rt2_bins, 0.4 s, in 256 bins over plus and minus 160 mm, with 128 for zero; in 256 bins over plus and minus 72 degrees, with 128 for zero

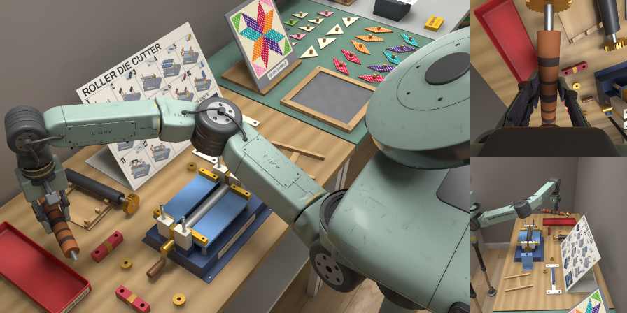R 790 234 157, 1 0 -100, -39 -92 0, 31. Base. Camera 58 607 1022, 42 -60 -68, -81 -58 1

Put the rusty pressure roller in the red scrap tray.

0 163 175 89 127 127 158 218 128 128 128
